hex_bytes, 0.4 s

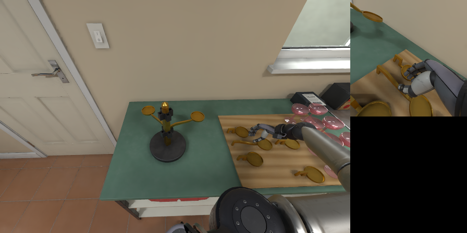R 382 565 401, -39 92 -5, -14 0 99, 24, tips 13 21 104, 18 57 105, 4 57 105, -11 57 102. Base. Head -37 46. Camera 641, 0 72 69, 100 0 0

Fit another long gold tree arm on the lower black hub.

80680AA258037E8802B30800800800800800800800800800800800800800800800800800
